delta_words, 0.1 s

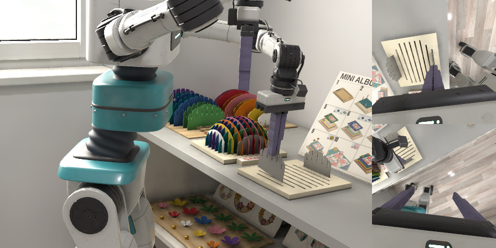R 144 247 1400, 0 100 0, -11 0 -99, 128. L 256 471 1597, -5 99 9, -86 1 -51, 1. Base. Camera 573, 1 25 97, 100 -4 0

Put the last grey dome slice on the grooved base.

R right 0 L down 3 close 1 B500500500
